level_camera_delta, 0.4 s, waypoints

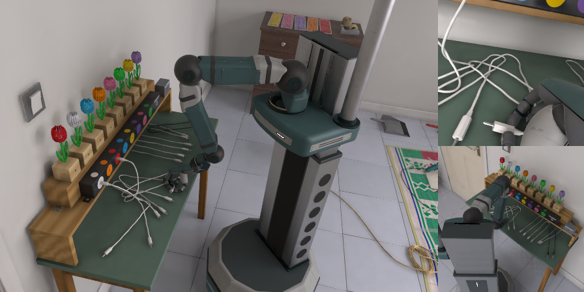R -113 1044 1102, -27 86 -43, -85 0 53, 2, tips 17 34 106, 19 57 108, 7 44 67. Base. Camera 1040, 4 59 81, 100 -7 0

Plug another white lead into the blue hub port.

R500501500493506505499t501501499i501497499m500500499 B500500500
